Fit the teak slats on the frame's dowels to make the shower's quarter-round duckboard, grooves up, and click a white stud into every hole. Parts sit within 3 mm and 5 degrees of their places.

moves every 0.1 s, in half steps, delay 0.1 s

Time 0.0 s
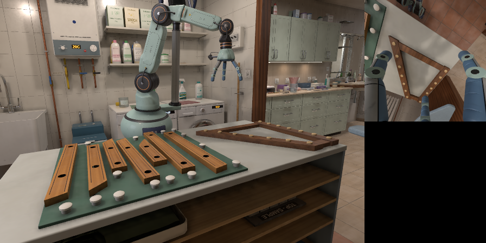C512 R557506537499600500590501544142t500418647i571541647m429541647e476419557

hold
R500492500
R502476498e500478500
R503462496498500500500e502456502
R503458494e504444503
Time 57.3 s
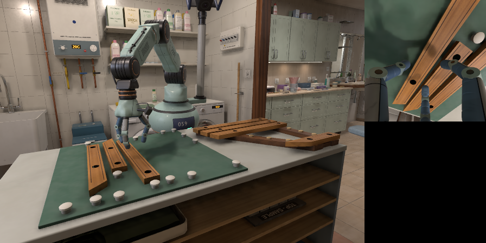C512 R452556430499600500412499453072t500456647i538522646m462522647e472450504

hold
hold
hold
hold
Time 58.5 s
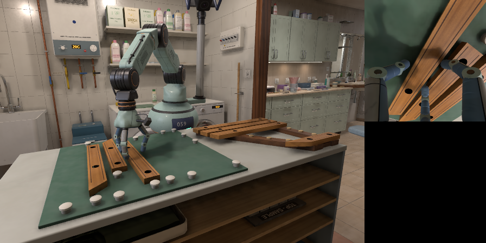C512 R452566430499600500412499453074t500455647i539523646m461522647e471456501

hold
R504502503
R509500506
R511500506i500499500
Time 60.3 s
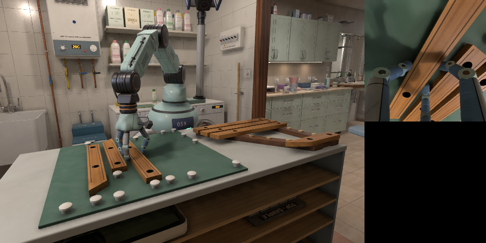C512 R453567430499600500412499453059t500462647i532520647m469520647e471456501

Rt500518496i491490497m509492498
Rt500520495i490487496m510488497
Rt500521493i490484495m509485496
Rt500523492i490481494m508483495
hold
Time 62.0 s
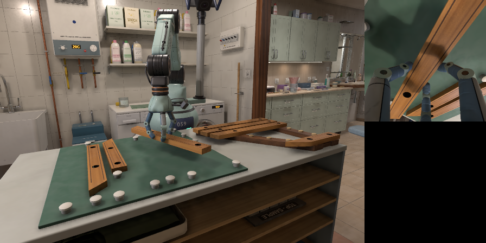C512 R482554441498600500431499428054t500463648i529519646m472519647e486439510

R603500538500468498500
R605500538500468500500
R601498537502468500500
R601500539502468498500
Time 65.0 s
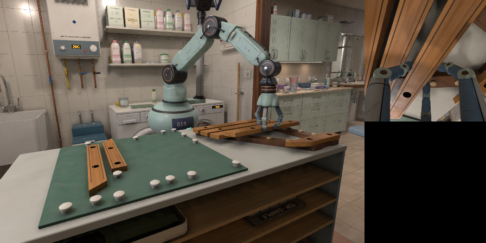C512 R592559482499600500543501410054t500463648i529519646m472519647e542443529

R498514502
R500514500
R500512500
R500506500
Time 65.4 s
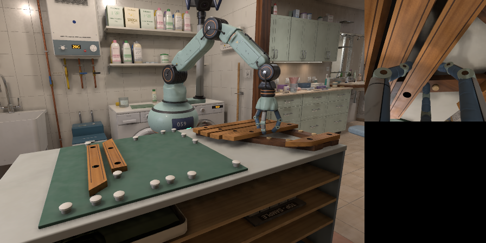C512 R592563482499600501543502410054t500463648i529519646m472519647e543445527

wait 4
R500502500t500502499i500499500m499499500
Rt500501500i499500500m501500500
Rt500498500i502501500m498501500
Rt500497500i504501500m496501500
Rt500494500i507502500m492502500
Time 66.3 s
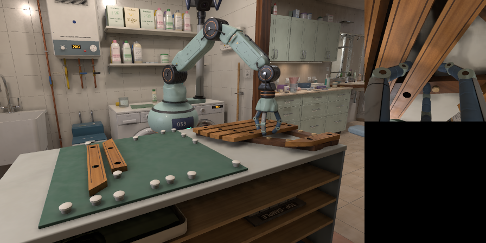C512 R592564482499600501543502410058t500461648i529521646m471521647e543446527

Rt500495499i508501500m491501500
Rt500495499m494500500
Rt500495499i502500500m498499500
Rt500495500
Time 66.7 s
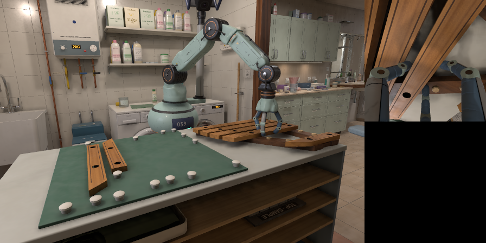C512 R592564482499600501543502410067t500460646i537522646m463522647e543446527

Rt500494500
R498486502i499499500
R496464501500498500500
R477452494500494500500t500495501
R446458481500486500500t500500501
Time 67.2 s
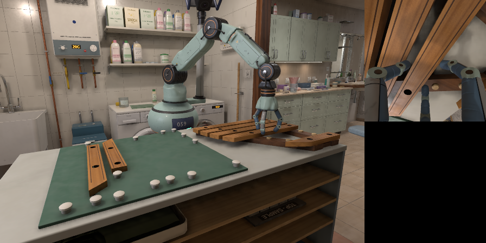C512 R591561482499600501544501410070t500456646i537521646m463521647e542444528

R420472468500478500500t500503500
R405486462500474500500t500504500
R399496461500474502500
R399500461500474502500
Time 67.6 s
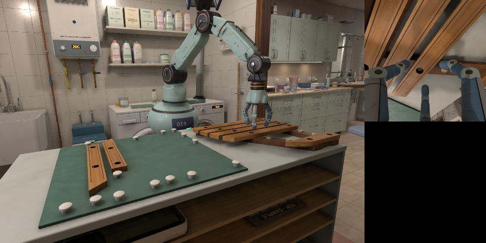C512 R573554475500600501558501419069t500457646i536521646m463521647e530435526

R401500461500474502500
R403500461500474502500
R401500461500472500500
R399500463500472500500
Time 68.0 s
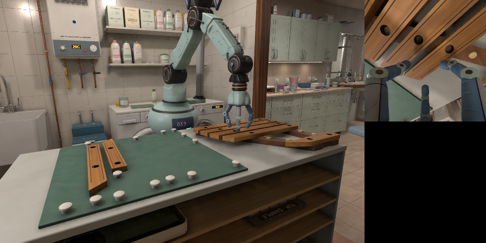C512 R555554468499600501571501430068t500458647i536521646m463521647e522433523

R401500463500474502500
R401498461500474502500
R401498461500474502500
R401500463500472502500
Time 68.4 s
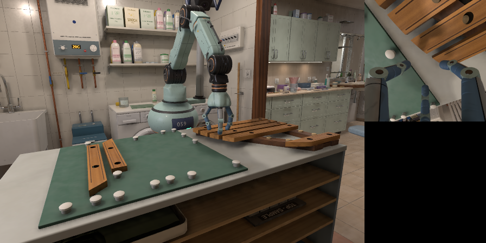C512 R533554459499600501584501446068t500458647i536521646m463521647e511432519

R401500463500472502500
R399498461498474500500
R399498461498474500500
R401500463500474502500
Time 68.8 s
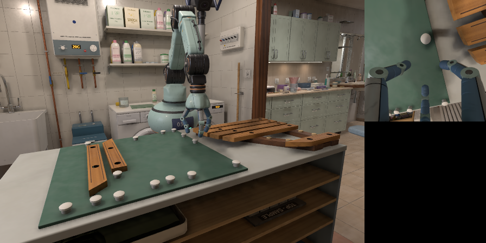C512 R511554451500600501593501464068t500458647i536521646m463521647e501434515

R403500463500472502500
R401500461500472502500
R399498461500474502500
R399500463500474502500
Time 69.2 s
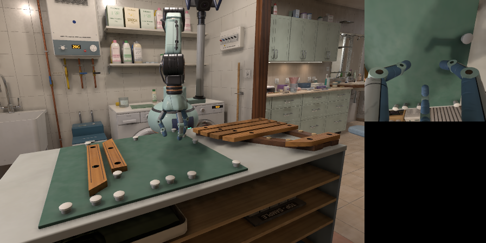C512 R489554443499600501599501484068t500458647i536521646m463521647e491437511

R401498461498474500500
R401498461498472500500
R401498463500472502500
R403500463500474502500
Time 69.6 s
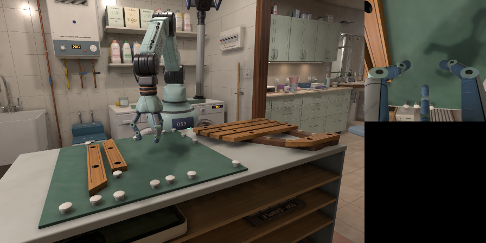C512 R467553434500600500600500505068t500458647i536521646m463521647e479444507

R401500463500474502500
R399500463500474502500
R403504463498474502500
R403510463498474500500
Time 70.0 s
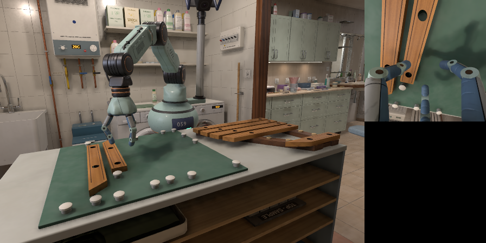C512 R446553426499600501597500524068t500458647i536521646m463521647e468455502

R416514468500478500500
R435516475500482502500
R462510483498490502500
R485504493
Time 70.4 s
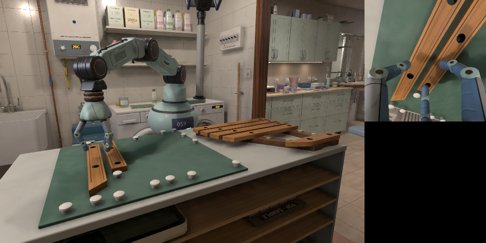C512 R428556420500600501591500541068t500458647i536521646m463521647e458472498

hold
hold
hold
hold
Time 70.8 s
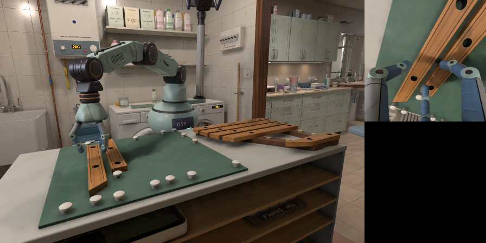C512 R426557419499600500591501542068t500458647i536521646m463521647e457474498

R502516498t500498500i502501500m498501500
R504532499
R506540499
R504538499
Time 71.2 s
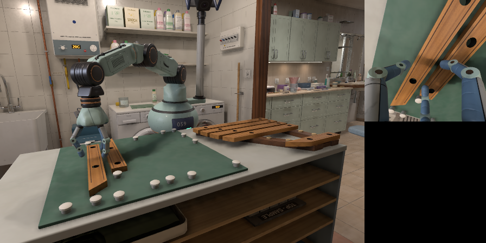C512 R426561419499600500591501542071t500457647i537522646m462522647e457476497

R502532498
R500524500
R500512500
hold
